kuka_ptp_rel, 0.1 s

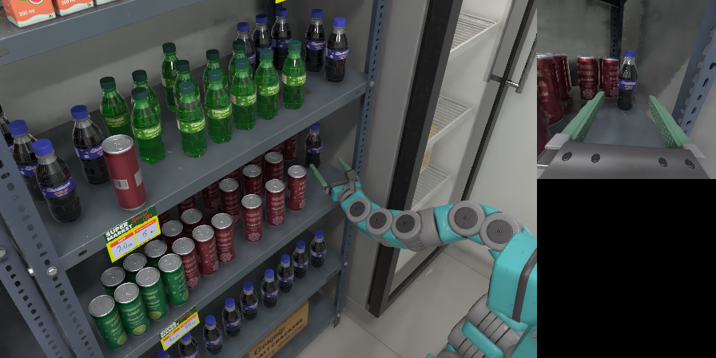R joints 7 -2 20 35 21 -20 127, 625 -168 847, 91 -42 -1, -42 -91 0, 80. Torso joints 196. Camera -47 718 1718, 55 -53 -64, -70 -71 -1

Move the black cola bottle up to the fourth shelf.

PTP_REL {A1 -0.68, A2 0.58, A3 -0.22, A4 -0.75, A5 -0.32, A6 0.46, A7 0.29}
SET_torso({t1 -0.9})
